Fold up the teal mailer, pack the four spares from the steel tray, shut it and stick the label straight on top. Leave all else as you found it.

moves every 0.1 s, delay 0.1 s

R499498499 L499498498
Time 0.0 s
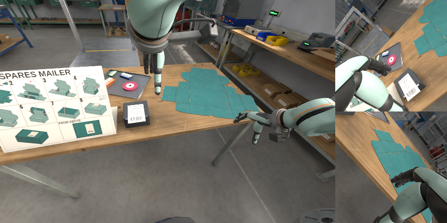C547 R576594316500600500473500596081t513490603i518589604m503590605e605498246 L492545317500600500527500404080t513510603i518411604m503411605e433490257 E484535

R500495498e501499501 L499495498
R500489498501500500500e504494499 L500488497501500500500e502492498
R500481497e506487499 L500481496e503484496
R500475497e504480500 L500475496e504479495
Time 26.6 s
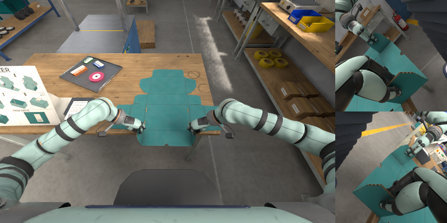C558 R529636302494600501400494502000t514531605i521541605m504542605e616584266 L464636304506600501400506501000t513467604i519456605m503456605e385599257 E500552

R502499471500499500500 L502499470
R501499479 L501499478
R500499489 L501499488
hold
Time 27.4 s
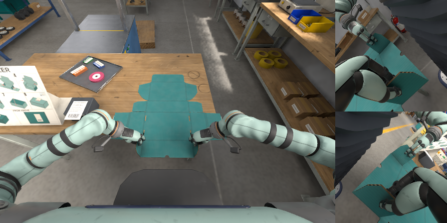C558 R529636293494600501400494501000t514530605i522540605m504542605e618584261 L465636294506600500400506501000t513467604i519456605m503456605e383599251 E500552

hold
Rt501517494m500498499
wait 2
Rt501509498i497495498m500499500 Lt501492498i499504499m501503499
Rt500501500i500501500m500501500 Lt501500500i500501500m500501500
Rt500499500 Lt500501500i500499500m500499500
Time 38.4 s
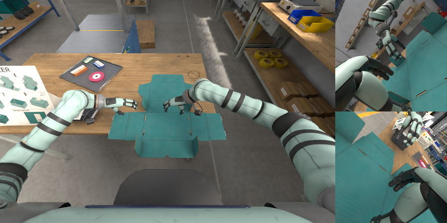C558 R503635331495600501404495526062t513502604i518577605m503577605e590588288 L449625325539591517413542473062t513498604i518423605m503424606e382599247 E500552

R481524484499508495500 L481509450503488490500
R486522489500506496500 L484512449503488490500
R493518494500503498500 L488516449503487491500
R499513498 L493520450503487492500
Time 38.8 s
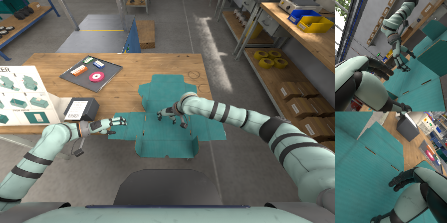C558 R497645326501600500406501535062t513502604i518577605m503577605e584594288 L442631304547583530427555460062t513498604i518423605m503424606e385603214 E500552

R501511499 L499525453503488492500
R502510499 L503528459502488492500
L503518475501493495500
R502504500m501500501
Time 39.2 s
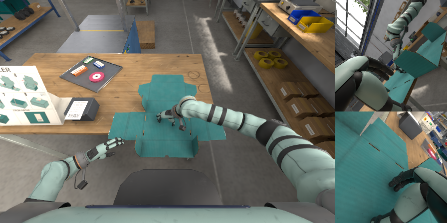C557 R496648327500600500406500535063t513502604i518577605m503578604e583596287 L442641288550577541440564452062t513498604i518423605m503424606e401605192 E500552

L500500500
R501504500t500501501i500499501m501498502
Rt499501501
hold
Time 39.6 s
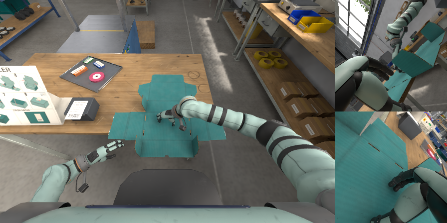C557 R496648327499600501406499535062t513501605i518576606m503576605e583596287 L442641288550577540440564452062t513498604i518423605m503424606e401605191 E500552

Ri499500500 L501499500
Rt500503500m500498500 L501499501
Rt500508500i499496500m500497500
Rt500514500i500493500m500495500
Rt500514500i500492500
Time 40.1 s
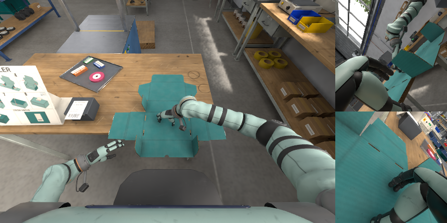C557 R496648327500600500406500535060t513504605i518576606m503576605e583596287 L442641288550577540440564452062t513498604i518423605m503424606e401605192 E500552

Rt500511500i500494500m501496500
Rt500504500i500497500m500499500 L501509501502498498500
Rt500501500i500498500m500501500 L502527503506494494500
Rt500499500i500499500 L502538504508492492500
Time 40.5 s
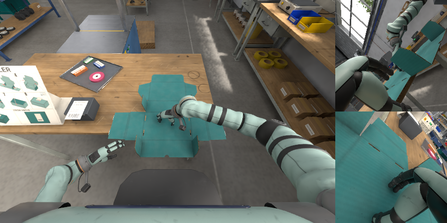C557 R497648327500600500406500535055t513507605i518574605m503574605e583595287 L442647289552572546445569452062t513498604i518423605m503424606e408609192 E500552

L502541503508492491500
Rt500498500i500501500 L503539505508492492500
Rm500502501 L503535508507493493500
Rt500497500 L502524514504495495500
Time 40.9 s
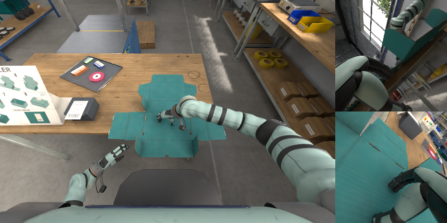C557 R496648326500600500406500535055t513507605i518575605m503574605e583595287 L443664292554558560461581457062t513498604i518423605m503424606e423619199 E500552

L501510522
L500499525
L499493522
L499487515500501501500
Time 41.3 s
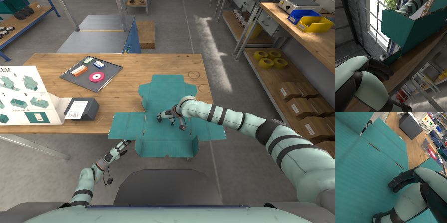C557 R496648326500600500406500535055t513507605i518574605m503574605e583595287 L444666302554557562463582457062t513498604i518423605m503424606e424622207 E500552

L498480507500502501500
L498476502499504501500
L499475501498507501500
Rt500496500 L501475502498510502500m500498499
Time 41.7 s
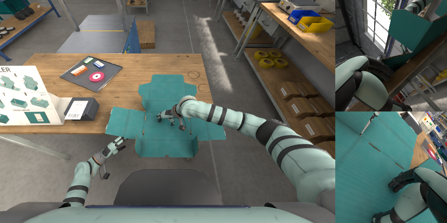C557 R496648327500600500406500535055t513507605i518575605m503574605e583595287 L443657304557559557459581458061t513498604i518423605m503425606e418620206 E500552

L504475503497512503500
L507477504497514503500
L509479506498516502500m500498500
L512481507499516502500m500498500
